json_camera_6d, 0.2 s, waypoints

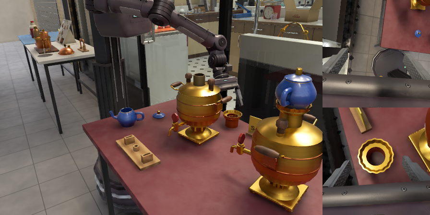R 296 -9 1120, 22 96 -17, -95 16 -27, 101. L 203 -534 1389, 18 98 -2, -82 14 -55, 110. Base. Camera 540, -4 -92 -40
{"right": {"position": [0.296, -0.009, 1.120], "rotation": [0.233, -0.222, -0.947, -0.948, 0.165, -0.272], "gripper": 0.101}, "left": {"position": [0.203, -0.534, 1.389], "rotation": [0.537, -0.113, -0.836, -0.824, 0.142, -0.548], "gripper": 0.110}, "base": [0.000, 0.000, 0.000]}

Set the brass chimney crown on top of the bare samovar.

{"right": {"position": [0.297, -0.007, 1.119], "rotation": [0.240, -0.224, -0.945, -0.945, 0.167, -0.280], "gripper": 0.101}, "left": {"position": [0.202, -0.534, 1.389], "rotation": [0.537, -0.112, -0.836, -0.824, 0.142, -0.548], "gripper": 0.110}, "base": [0.000, 0.000, 0.000]}
